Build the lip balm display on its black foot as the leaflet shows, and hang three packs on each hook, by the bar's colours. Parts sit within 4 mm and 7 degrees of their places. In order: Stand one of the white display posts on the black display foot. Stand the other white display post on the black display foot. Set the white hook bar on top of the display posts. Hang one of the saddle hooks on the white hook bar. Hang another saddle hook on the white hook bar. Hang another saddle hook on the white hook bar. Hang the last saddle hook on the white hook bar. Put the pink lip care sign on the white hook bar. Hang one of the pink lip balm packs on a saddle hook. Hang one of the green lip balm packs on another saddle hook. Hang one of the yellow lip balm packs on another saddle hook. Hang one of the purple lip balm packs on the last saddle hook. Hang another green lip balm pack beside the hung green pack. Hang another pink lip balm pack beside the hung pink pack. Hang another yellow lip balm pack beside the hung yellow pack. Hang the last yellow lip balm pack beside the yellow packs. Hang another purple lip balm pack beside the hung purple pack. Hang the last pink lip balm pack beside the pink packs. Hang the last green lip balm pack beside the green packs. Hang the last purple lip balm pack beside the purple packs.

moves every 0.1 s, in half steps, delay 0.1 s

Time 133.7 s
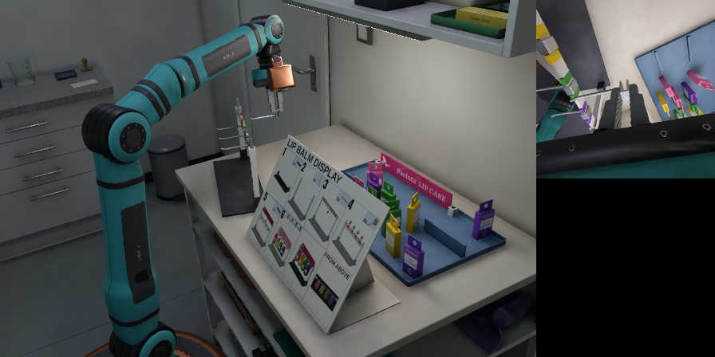C529 R487640604506598483597498523012

R404478597502506502500
R408484593
R412492588502506500500
R419506580
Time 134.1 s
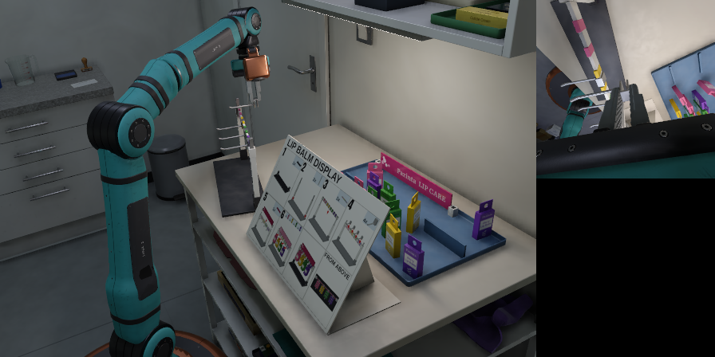C529 R471637620505598483598498519012

R427516569502504502500
R448532549500502502500
R468540531500502502500
R483530513
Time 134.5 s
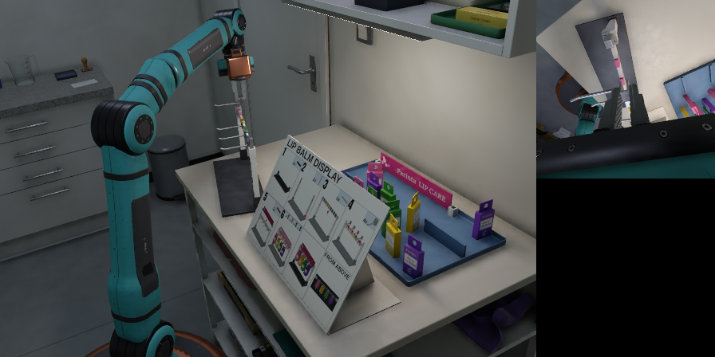C529 R460640632505598483599498517012

R493514503
hold
hold
hold
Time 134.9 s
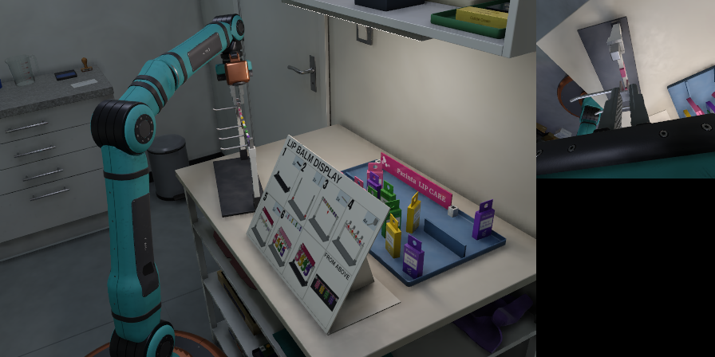C529 R459643633504598483599499517012

hold
hold
R501496494
R501496492
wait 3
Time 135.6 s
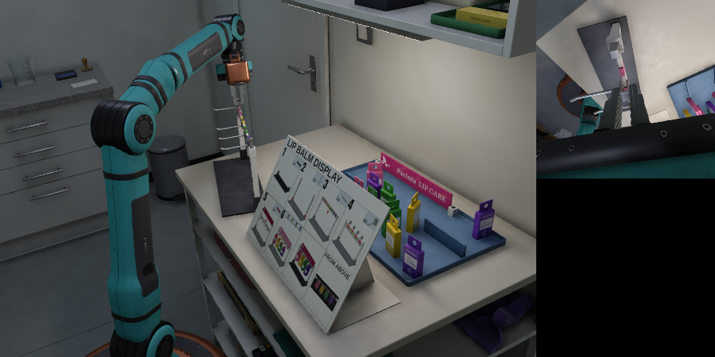C529 R459643632504598483599499517012

hold
R500498498
R500500498
R500504498
R500508498
R498510498
R498510498
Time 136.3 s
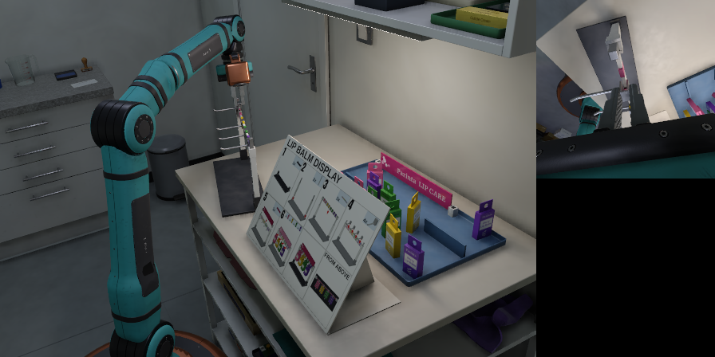C529 R459644632504598483599499517012

R498510498
R500510498
R500512498
R501512496
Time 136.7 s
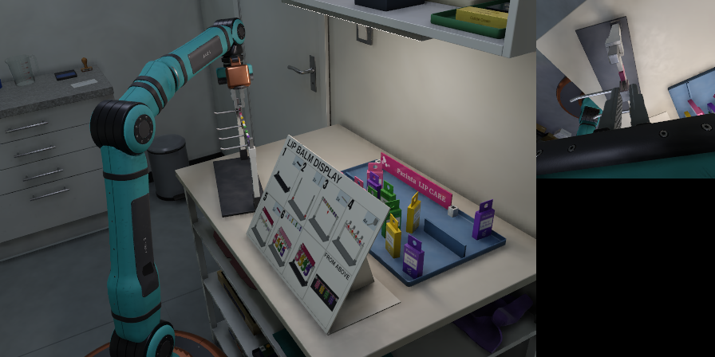C529 R459646633504598483599499517012

R499512496
R499510496
R498510498
R498510498
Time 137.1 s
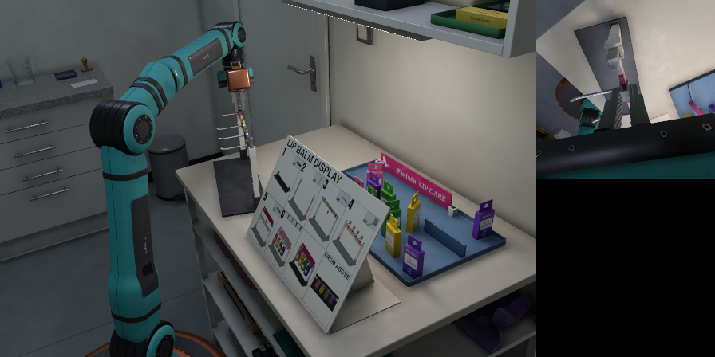C529 R459649632504598483599499517012

R500512498
R501512496
hold
hold
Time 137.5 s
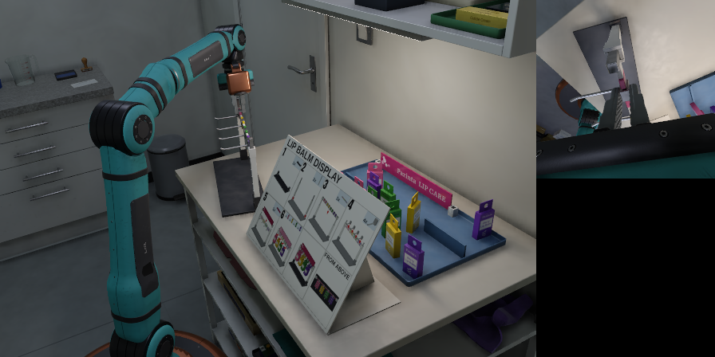C529 R459651632504598483599499517012

R498498498
hold
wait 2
R500498498500500500513
hold
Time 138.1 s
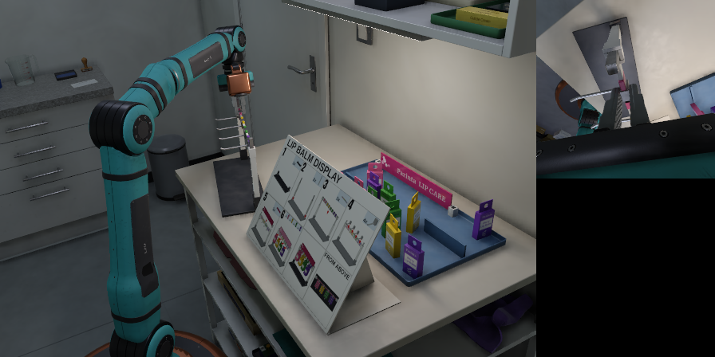C529 R459652632504598483599499517012

hold
hold
R499496496
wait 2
R497478504
R500460510
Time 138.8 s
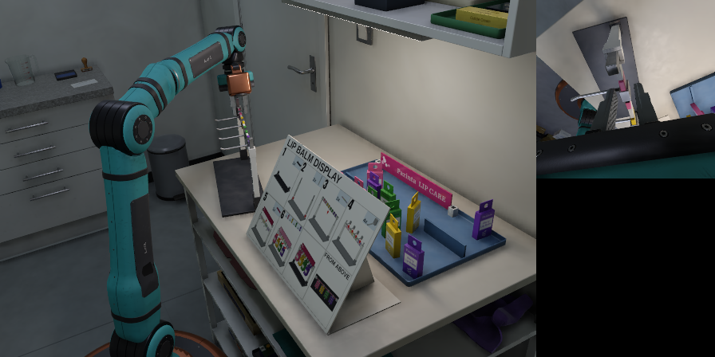C529 R459652632504598483599499517025

R518448513500498500500
R543450509498496500500
R582468498494492499500
R610488485492490499500
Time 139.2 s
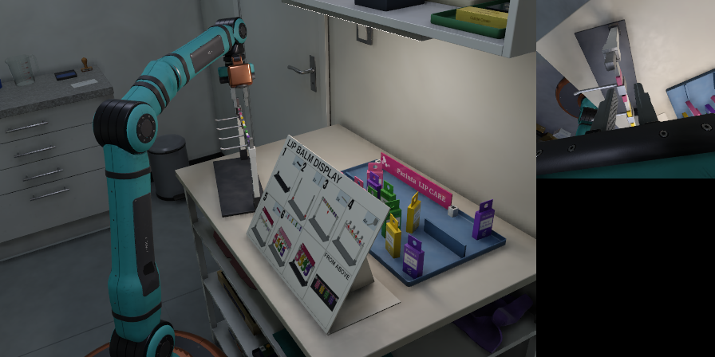C529 R461645635504598483598499518025

R629508476493488497500
R635520469493488496500
R635526465491488496500
R637532464491488496500
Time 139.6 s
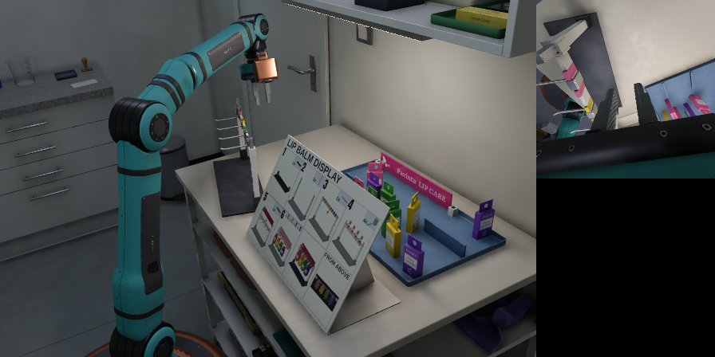C529 R481645632506598479597499524025

R638534464491488496500
R639536465491488495495
R640534465490488497500
R640534463490488497500
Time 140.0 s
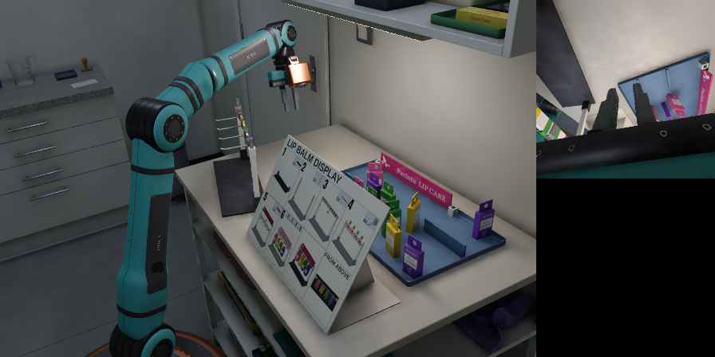C529 R504651627509596474595499531020

R639534463491488497500
R639534463491488495500
R638534465491488495500
R634534466491488496497
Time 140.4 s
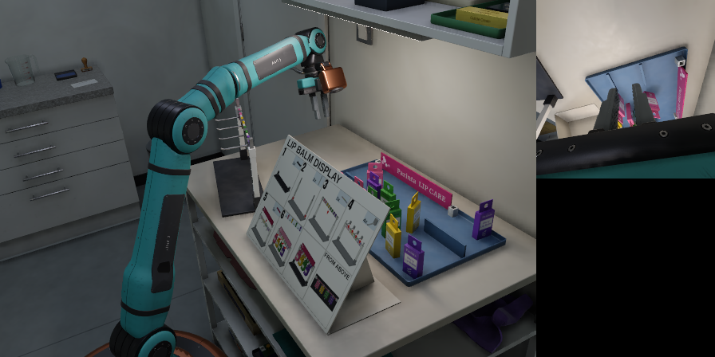C529 R528657621512595470593500537020

R615528470493490497497
R589522476495492498497
R551512486497494497500
R524504491
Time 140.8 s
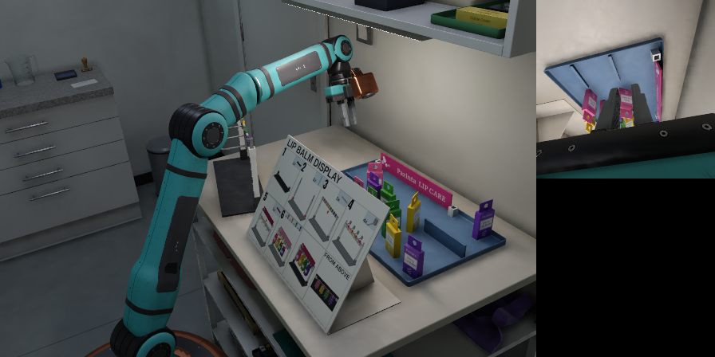C529 R548662616515593467590501543017

hold
hold
hold
hold
hold
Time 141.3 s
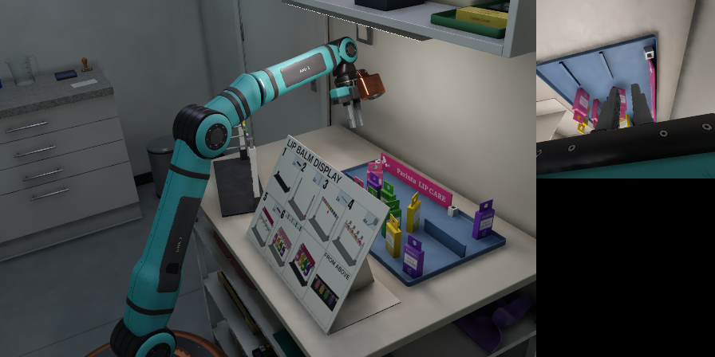C529 R551663615517593466590500544017

hold
hold
R498496499
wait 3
R500498496 B500502500
R503498490 B500504500
R504498487 B501506500
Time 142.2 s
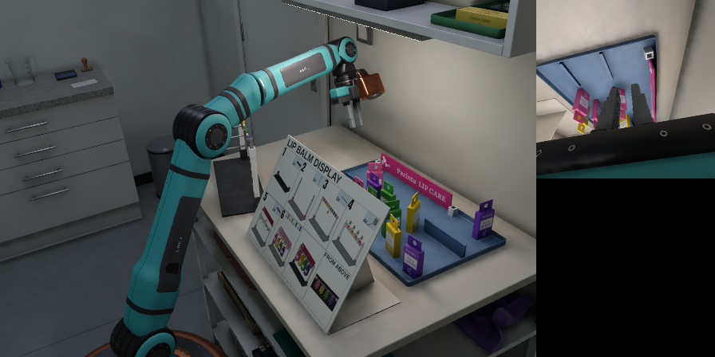C529 R551663616517593466590500544017

R507498481 B501508500
R509498478 B502510500
R511498474 B502512500
R512496470 B502513500
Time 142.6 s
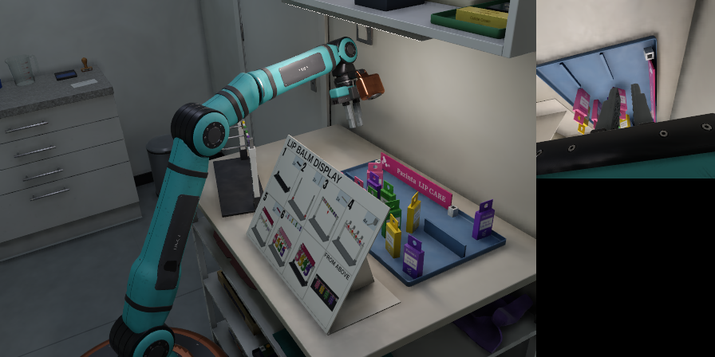C529 R551663616517593466590500544017

R514496467 B501514500
R513496464 B502515500
R514496462 B502516500
R516498463 B503517500
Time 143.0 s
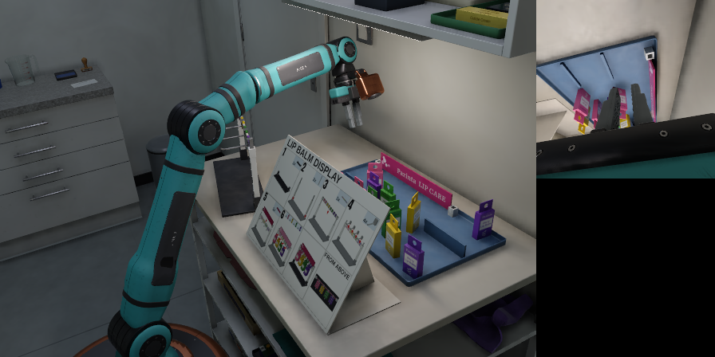C529 R551663616517593466590500544017

R517498461 B502517501
R517496461 B502517501
R517496461 B502517500
R517496461 B503517500
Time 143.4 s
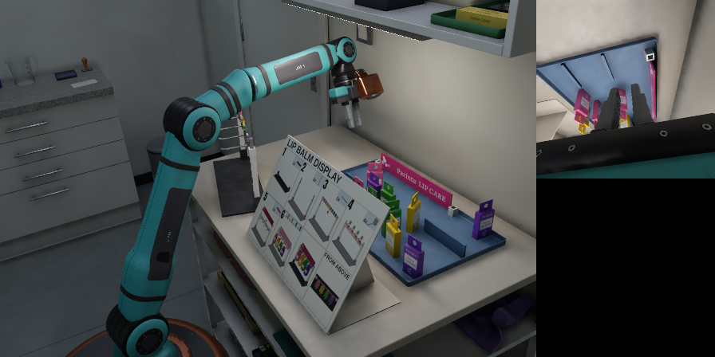C529 R550663616517593466590500544017

R518498464 B503516500
R517498466 B502514500
R513498469 B501513500
R510498471 B501512500
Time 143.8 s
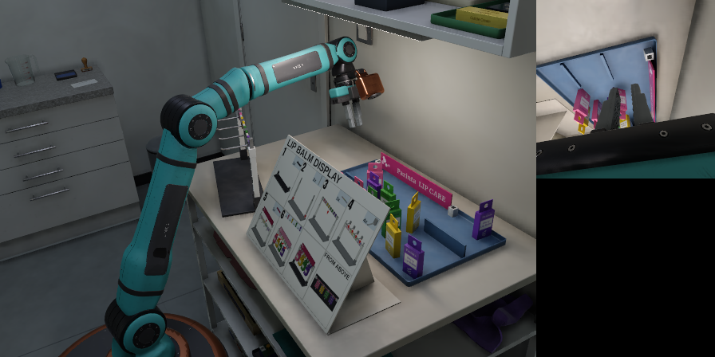C529 R551663616517593466590500544017

R510498476 B502510500
R508498479 B502508500
R509496482 B501506500
R504496487 B500505500
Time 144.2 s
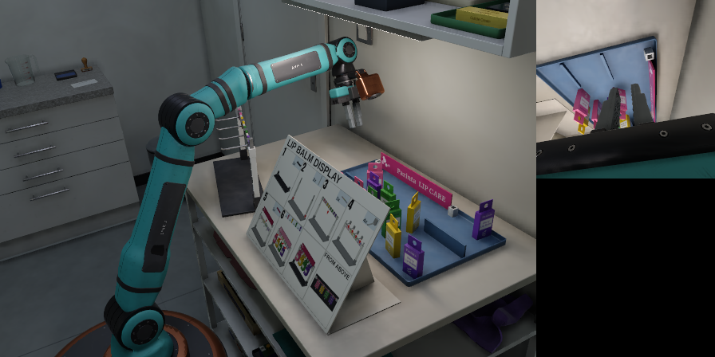C529 R551663616517593466590500544017

hold
hold
hold
R510506498
R522518500
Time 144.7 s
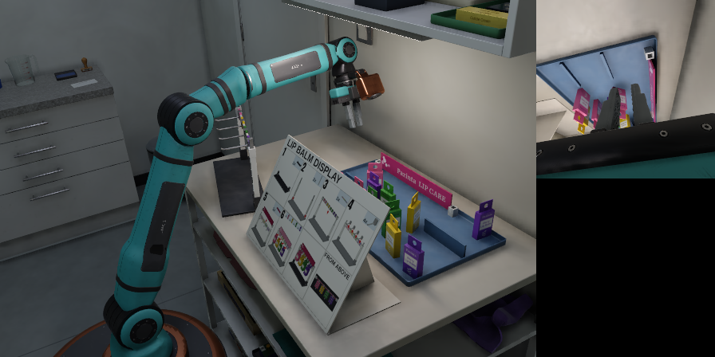C529 R551663616517593466590500544017

R545536500
R561552499
R572560495
R572558489500502500500
